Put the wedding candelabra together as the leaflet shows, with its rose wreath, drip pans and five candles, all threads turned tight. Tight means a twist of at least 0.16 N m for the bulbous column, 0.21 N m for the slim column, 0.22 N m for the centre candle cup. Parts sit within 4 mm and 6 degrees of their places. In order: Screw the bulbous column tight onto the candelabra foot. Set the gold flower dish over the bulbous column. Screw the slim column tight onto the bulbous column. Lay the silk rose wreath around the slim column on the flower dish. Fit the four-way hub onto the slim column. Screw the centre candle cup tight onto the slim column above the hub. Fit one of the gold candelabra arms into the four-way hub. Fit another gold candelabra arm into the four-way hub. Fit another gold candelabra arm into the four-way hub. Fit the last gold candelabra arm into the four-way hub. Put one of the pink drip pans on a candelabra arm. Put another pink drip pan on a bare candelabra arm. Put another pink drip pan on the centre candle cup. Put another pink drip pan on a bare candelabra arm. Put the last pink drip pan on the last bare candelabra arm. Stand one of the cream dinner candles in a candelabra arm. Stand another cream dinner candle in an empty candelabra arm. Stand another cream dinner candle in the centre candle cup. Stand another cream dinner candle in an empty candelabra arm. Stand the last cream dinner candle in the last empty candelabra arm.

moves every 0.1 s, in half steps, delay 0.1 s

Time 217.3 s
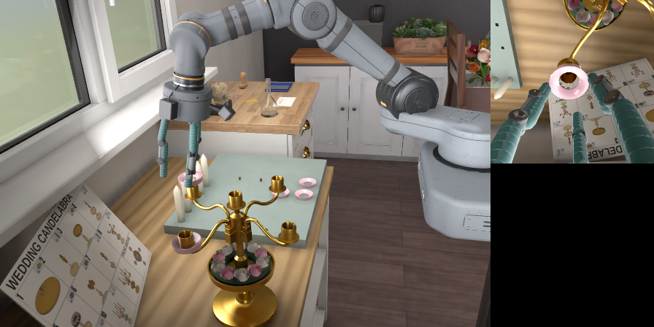C526 R455612472480598498550508414062e528533482

R500502500
R502506500
R502510500498500500500
R502510500
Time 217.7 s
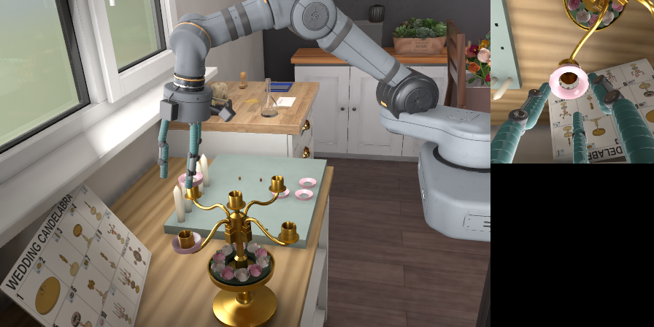C526 R455612472480598498550508414062e528533482

R500510500
R500510500
R500510500
R500510500
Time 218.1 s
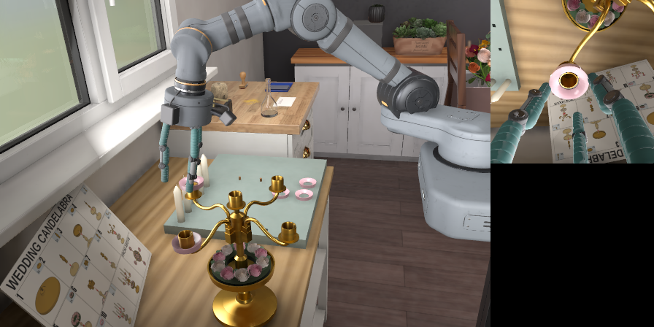C526 R455615472480598497550508414062e528534483

R500510500
R500510500
R500510500
R502510500
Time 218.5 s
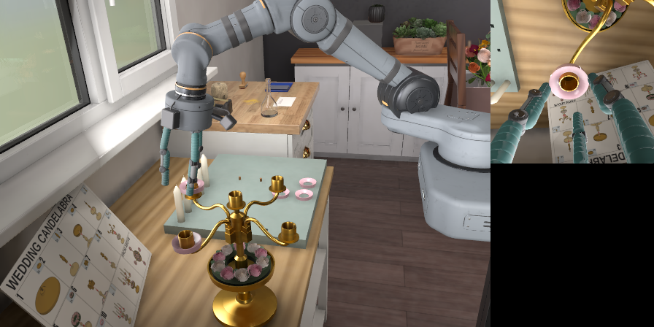C526 R455617472480598497550508413062e527535483

R502510500
R500510500
R500510500
R500510500
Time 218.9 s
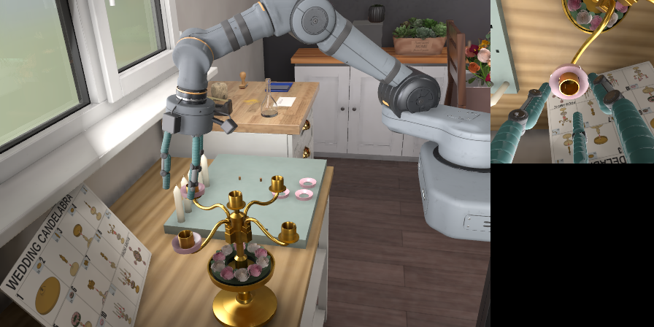C526 R455619472480598497550508414062e527536483

R500508500
hold
hold
R500500500500500500515
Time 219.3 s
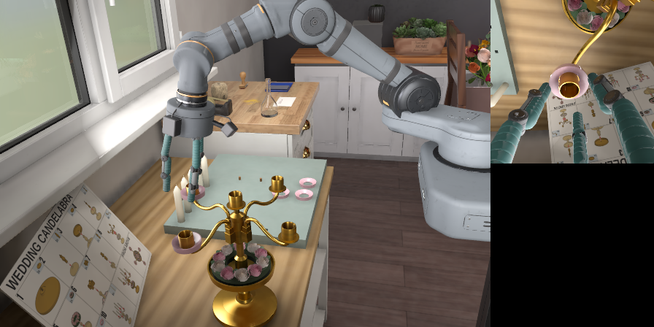C526 R455621472480598497550508414062e527536483

hold
hold
hold
R500496500
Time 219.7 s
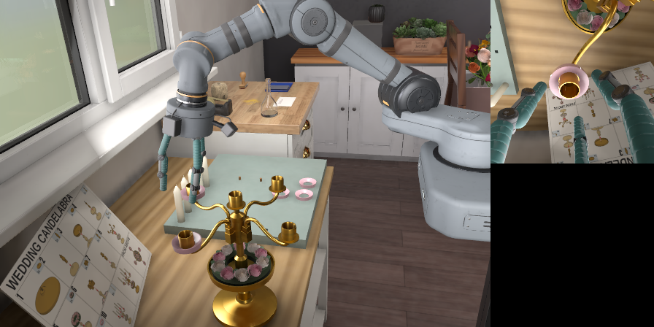C526 R455621472480598497550508414078e527536483

R500476500
R500456502
R508444515
R521448531502502498500
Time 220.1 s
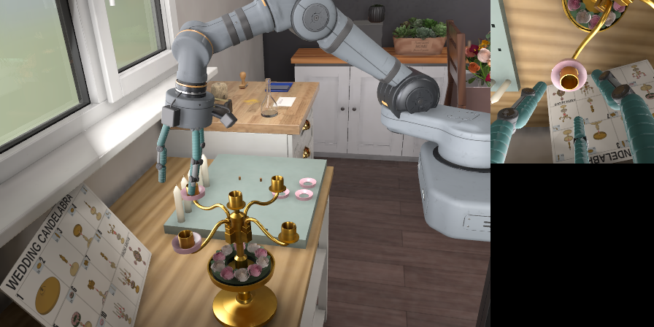C526 R456614473480598497550508414078e528534483

R538490561501502496500
R552538583499502494500
R555560593499502494500
R557562592501502494500e529512556
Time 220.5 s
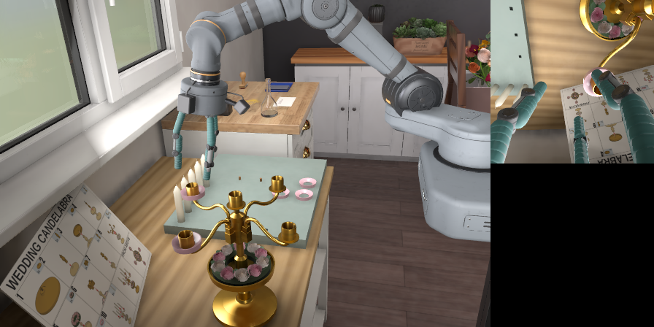C526 R464615487482598498549507413078e534530490

R559562590501502494500e527512554
R559560592499504494500e523512555
R557560592499504494500
R557562590501502492500
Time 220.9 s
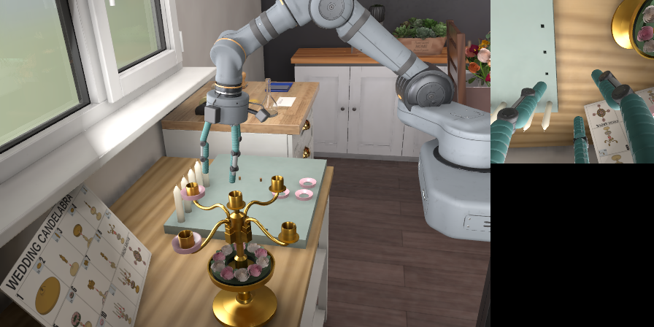C526 R477629507487599498547505412078e540532502

R557560590501502494500
R555560591501502494500
R557560592501502494500
R557560592501504494500
